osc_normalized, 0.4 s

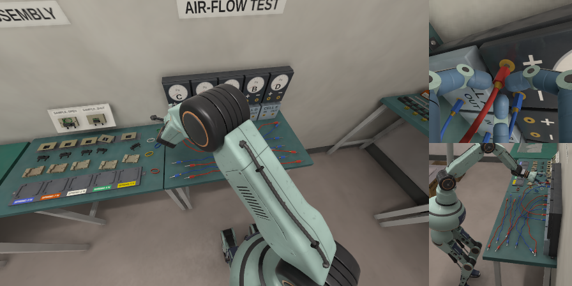R 658 299 163, 94 -7 -34, 17 -77 61, 20, tips 0 -19 132, 13 6 130, -17 10 132. Base. Head -10 54. Camera 46 197 693, 58 -10 -81, -17 -98 0

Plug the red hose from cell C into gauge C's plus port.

[-0.015, -0.003, -0.004, 0.000, 0.000, 0.000, 0.78, 0.000, 0.036, 0.000, -0.022, -0.008, 0.009, 0.025, -0.011, -0.001, 0.000, 0.000, 0.000, 0.000, 0.000]
